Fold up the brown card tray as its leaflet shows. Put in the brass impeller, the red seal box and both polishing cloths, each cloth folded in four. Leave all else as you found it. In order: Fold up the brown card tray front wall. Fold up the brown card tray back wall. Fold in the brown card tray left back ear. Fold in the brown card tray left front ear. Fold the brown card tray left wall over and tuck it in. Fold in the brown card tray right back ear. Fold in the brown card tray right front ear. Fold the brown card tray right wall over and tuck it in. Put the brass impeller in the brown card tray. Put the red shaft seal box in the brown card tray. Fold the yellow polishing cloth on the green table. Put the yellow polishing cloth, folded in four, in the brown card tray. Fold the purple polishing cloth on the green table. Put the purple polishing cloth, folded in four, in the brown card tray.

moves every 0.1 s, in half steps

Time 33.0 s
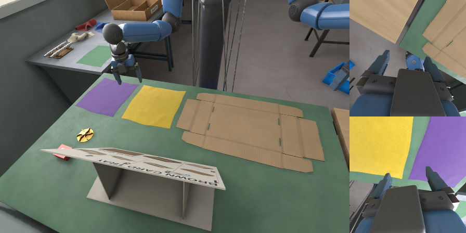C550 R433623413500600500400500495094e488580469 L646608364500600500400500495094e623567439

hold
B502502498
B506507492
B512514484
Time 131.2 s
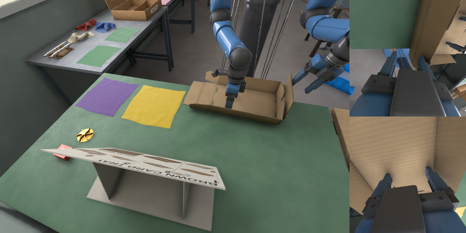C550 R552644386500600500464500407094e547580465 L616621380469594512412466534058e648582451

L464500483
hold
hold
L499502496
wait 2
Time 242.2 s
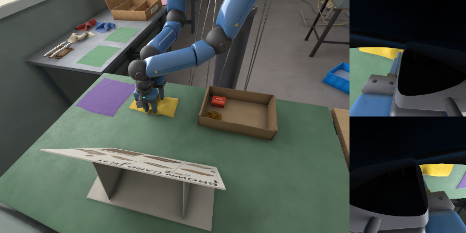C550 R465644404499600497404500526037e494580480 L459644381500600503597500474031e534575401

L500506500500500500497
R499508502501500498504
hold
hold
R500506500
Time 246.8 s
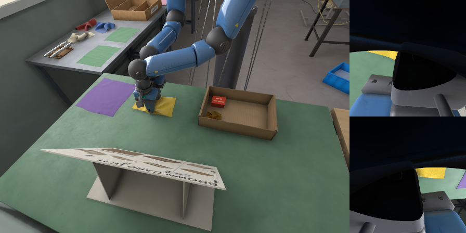C550 R465643404499600497403500526003e494580480 L459643381500600503596500473004e535575402

R500490504 L500492496
R503484503 L500482496
R503476503 L499474497498500499500
R502468505 L499466497
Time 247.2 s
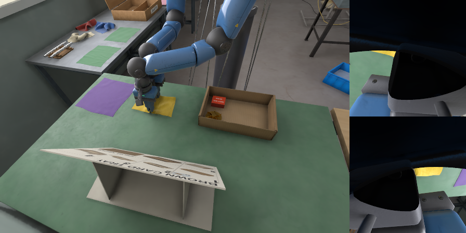C550 R465640403499600497403500526003e494580480 L459640381501600503596500473004e535575402

R502464505 L499462497
R502476505 L499476497
L499492497
hold
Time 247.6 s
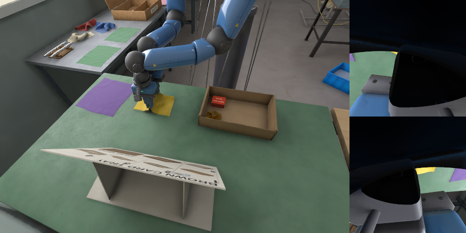C550 R465635404499600497403500526003e494580480 L459635381501600503596500473004e535575402

hold
R501488503 L499484497
R501472503 L499470497
R501458503 L499458497
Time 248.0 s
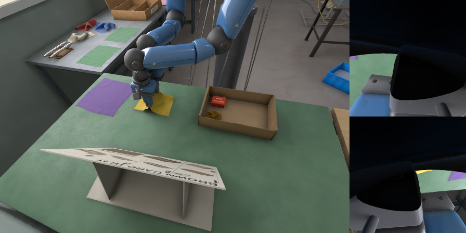C550 R465632404499600497403500526003e494580480 L459632381501600503596500473004e535575402

R501448503 L499446497
R501438503 L499434497
R501432503502498501500 L500430496501498503500
R499442502503496503500 L502440494502494505500
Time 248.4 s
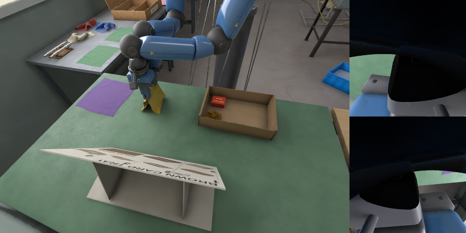C550 R465619404499600497403499526003e493580478 L459619381500600503596501474004e534575401

R498456499502492505500 L503454493502490505500
R495468496502486510500 L506466487501486507500
R493478491503480512500 L505474483502480512500
R490482487503476512500 L510482478503476514500
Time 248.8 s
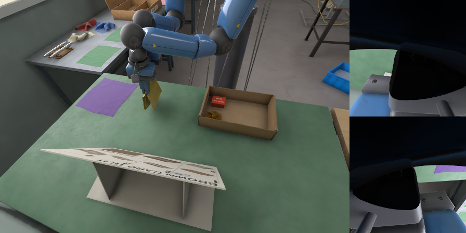C550 R464611402492600497402493516003e493579475 L460611379494600504598507484004e536576401

R490484483503474514500 L511484474501474513500
R489486480503472514500 L512484472501470513500
R489488480501472513500 L511484474499470513500
R489486480500472511500 L511484474498472510500
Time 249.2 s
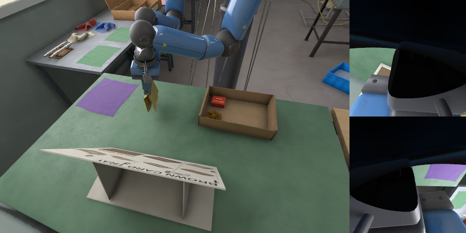C550 R461608397483598496402483496003e493579472 L462608374483599503599517504004e542577401

R489484480500472509500 L511482474498472510500
R490484478501474507500 L513482475499472508500
R493484477499474506500 L513482475498474506500
R493484475499474506500 L514482473498474506500
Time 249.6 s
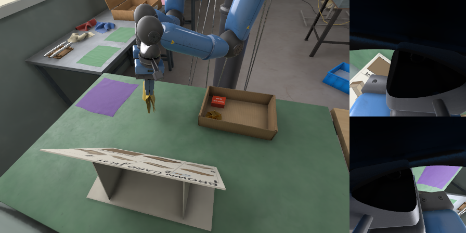C550 R459605392479597491405478477003e492578468 L465605370477597498595522523004e545578401

R494484473499474508500 L516482474498474506500
R495484472499474506500 L516482472498472506500
R495484472498474506500 L516484472496472505500
R494484469498474504500 L518484473496472505500
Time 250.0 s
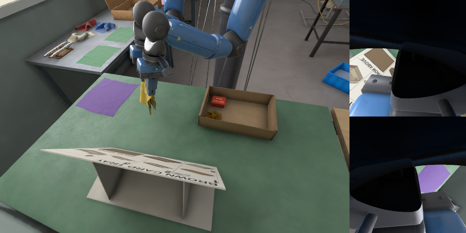C550 R458601386477596485412473460003e491576465 L468601364474596492588527540004e548579401

R495484467498472504500 L518482473497472503500
R496486470498474504500 L516484474499474502500
R497488472501478503500 L515486476499476502500
R497490477501482503500 L513488480497480501500
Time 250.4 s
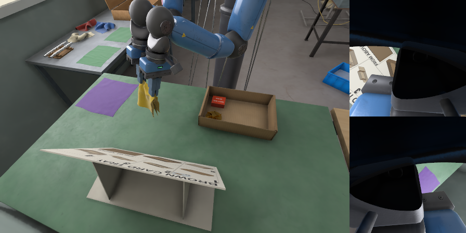C550 R458598379479596481422472444003e490574460 L471598360474596486578529555004e549579401

R499492482499486502500 L512492483498486499500
R500496491 L507494490500492500500
hold
L503498497498498499500
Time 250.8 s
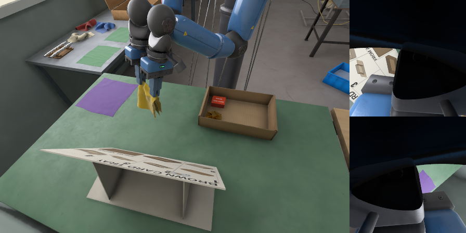C550 R458597376480596479426471440003e490574459 L473597358475596485574529560004e549579401

hold
hold
L501498498
hold
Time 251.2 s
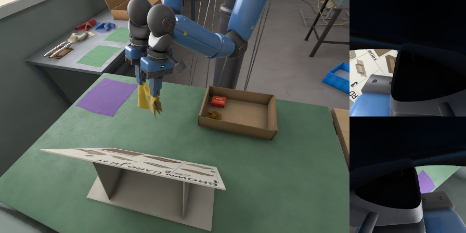C550 R458597376480596479426471440003e490574459 L473597358475596484574529560004e549579401

hold
hold
hold
hold
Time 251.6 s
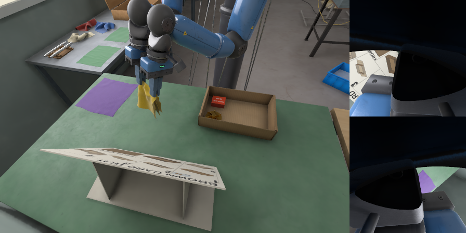C550 R458597376480596479426471440003e490574459 L473597358475596484574529560004e549579401

hold
hold
hold
B500500501
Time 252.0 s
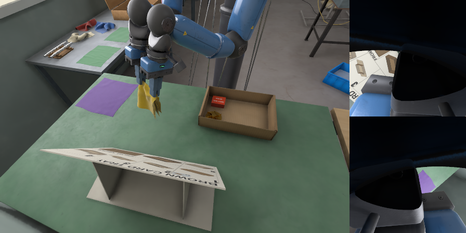C550 R458597376480596479426471440003e490574459 L473597358475596484574529560004e549579401

B497501507
B492503519
B486506534
B481508547
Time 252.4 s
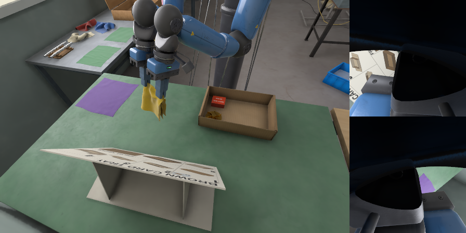C550 R465597372481596478429471436003e493574456 L481597355477596483571529564004e555579402

B477509557
B474510564
B471510570
B470510573
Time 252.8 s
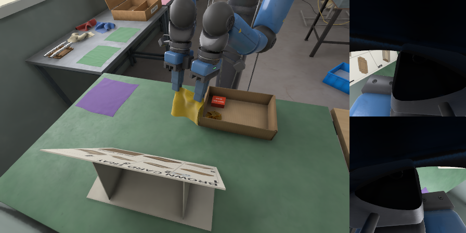C550 R497597362485596475443471423003e507574450 L516597348480596479557529577004e579579408

B471510572
B473510569
B475509563
B478508555
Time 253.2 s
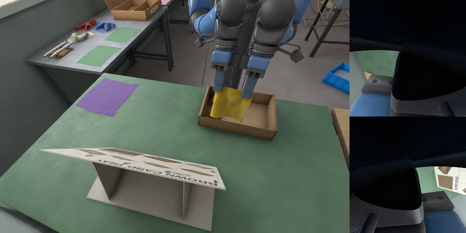C550 R533597358491596472460471413003e524574446 L554597349485596475540529587004e602579421

B482507545
B487505533
B493503518
hold
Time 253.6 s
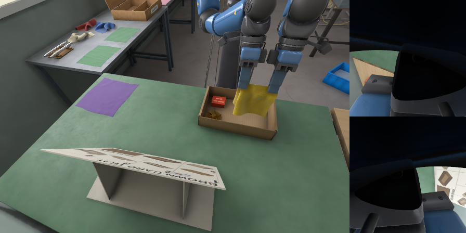C550 R550597360494595471469470410003e532574446 L572597352487596473531529591004e613579429

hold
R496502498 L496502498500500500500 B500500500
R499500498500500500500
hold
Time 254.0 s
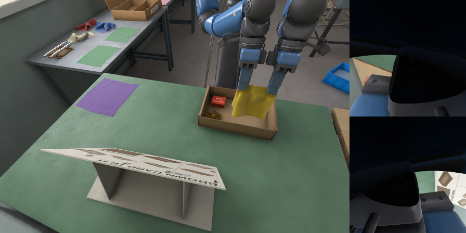C550 R549597359494596471469471409003e532574446 L571597351488596474531529591004e613579429

hold
hold
hold
hold
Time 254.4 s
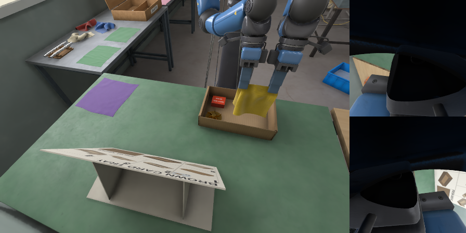C550 R550597359494596471469471410003e532574446 L572597352487596473531529590004e613579429

hold
hold
L503498501
hold
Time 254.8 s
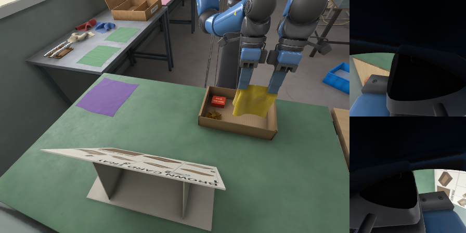C550 R550597359494596471469471410003e532574446 L572597352487596473531529590004e613579429

hold
R498500501
hold
R500504500 L502504499
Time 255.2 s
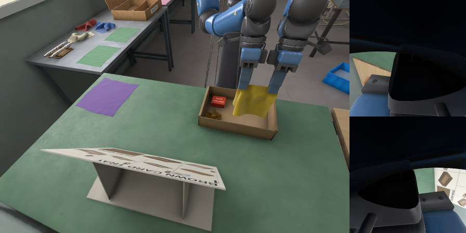C550 R550597359494596471469471409003e532574446 L572597352487596473531529591004e613579429

R501514497500498500500 L503514498500498500500
R500526493 L503524493502496499500
R498534489503498501500 L500534490
R493540483 L496540483502500499500
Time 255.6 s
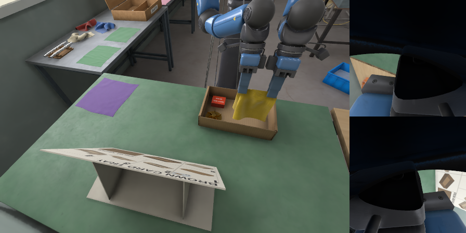C550 R550602358495596472470472409003e532574446 L572602350488596474530529591004e613579429

R489542473502500499500 L492542474502500499500
R488540467502500499500 L489540466
R488538467502500499500 L489538466502498499500
R489534473502500499500 L493534471504500499500
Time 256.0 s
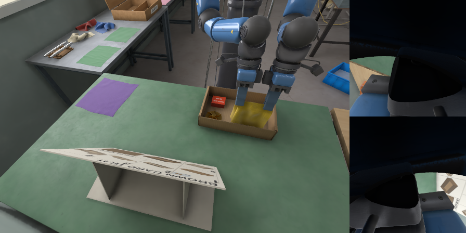C550 R548611351495596474470473408003e531572442 L570611344489596475530527592004e612578426

R492528481 L495528482
R497522495 L499522496
R501518509 L506516508
R507514522 L509512520
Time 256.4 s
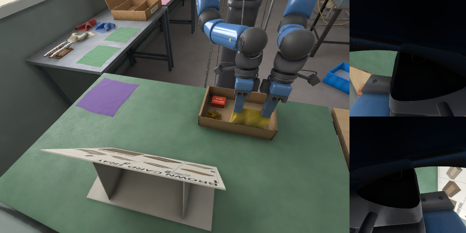C550 R547616350496596474470474408003e531572442 L569616342489597477530526592004e612578425

R510512532 L511512531
R512514540 L514516539
R515522548 L517522546
R516532549503498501500 L519532550
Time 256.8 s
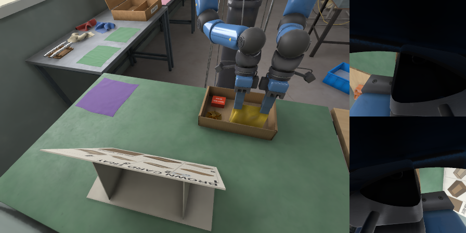C550 R550619358496596474470474408003e531575449 L572620350489597477530526592004e615580433

R516544552 L519544550502498499500
R515554550504500499500 L519554550503498498500
R516560549506500498500 L519560550505500497500
R515560548 L517560546506500498500
